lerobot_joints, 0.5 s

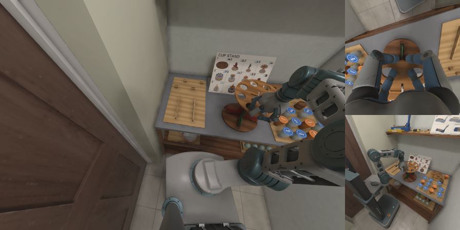R joints 86 -57 -13 123 -6 61 -43, 340 -292 227, 16 -3 -99, 93 33 14, 37, tips 0 -24 156, 24 0 156, 0 32 157, -32 0 158. Torso joints 593. Base. Camera 10 161 732, 54 -1 -84, -2 -100 0
{"j1.pos": 86.3, "j2.pos": -57.1, "j3.pos": -13.3, "j4.pos": 123.2, "j5.pos": -5.8, "j6.pos": 61.0, "j7.pos": -42.7, "grip.pos": 23, "thumb_x.pos": 0.0, "thumb_y.pos": -24.2, "thumb_z.pos": 155.7, "index_x.pos": 24.1, "index_y.pos": 0.0, "index_z.pos": 155.8, "middle_x.pos": 0.0, "middle_y.pos": 31.8, "middle_z.pos": 157.5, "ring_x.pos": -32.1, "ring_y.pos": 0.0, "ring_z.pos": 157.9, "t1.pos": 592.9, "forward.pos": 0.0, "left.pos": 0.0, "turn_left.pos": 0.0}

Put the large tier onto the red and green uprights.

{"j1.pos": 85.7, "j2.pos": -57.8, "j3.pos": -13.4, "j4.pos": 125.6, "j5.pos": -4.6, "j6.pos": 58.2, "j7.pos": -42.2, "grip.pos": 14, "thumb_x.pos": -1.0, "thumb_y.pos": -15.9, "thumb_z.pos": 152.2, "index_x.pos": 8.1, "index_y.pos": 10.0, "index_z.pos": 148.8, "middle_x.pos": -8.0, "middle_y.pos": -7.3, "middle_z.pos": 133.5, "ring_x.pos": 7.9, "ring_y.pos": 8.0, "ring_z.pos": 132.9, "t1.pos": 592.9, "forward.pos": 0.1, "left.pos": 0.0, "turn_left.pos": 0.0}
